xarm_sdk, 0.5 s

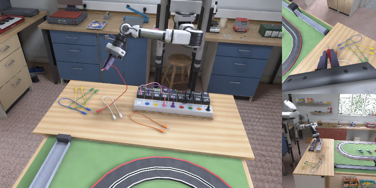R 757 -393 305, 55 -40 -74, -60 -80 -1, 12. Base. Camera 1771 -43 890, -80 -12 -58, -17 99 2
arm.set_servo_cartesian([757.5, -392.5, 305.2, -179.1, -42.4, -37.2])
arm.set_gripper_position(91)
base.move(0.0, 0.0, 0.0)

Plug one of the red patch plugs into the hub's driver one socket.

arm.set_servo_cartesian([731.6, -383.7, 470.0, -179.1, -39.9, -36.9])
arm.set_gripper_position(0)
base.move(0.0, 0.1, 0.0)
